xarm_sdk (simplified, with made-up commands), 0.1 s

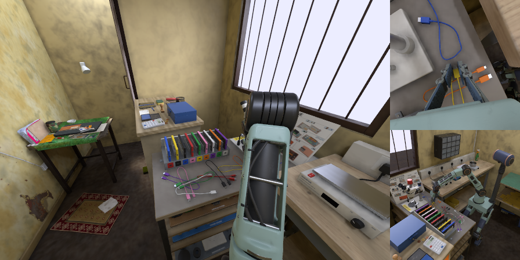R 435 -403 844, -6 -30 -95, -98 20 0, 20. Base. Camera 6 106 1391, 83 -27 -48, -31 -95 0
arm.set_servo_cartesian([435.1, -403.2, 843.8, -179.8, -18.1, -101.6])
arm.set_gripper_position(123)
base.move(0.0, 0.0, 0.0)

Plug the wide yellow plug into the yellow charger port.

arm.set_servo_cartesian([438.0, -391.1, 842.8, -179.8, -17.9, -101.7])
base.move(0.0, -0.1, 0.0)
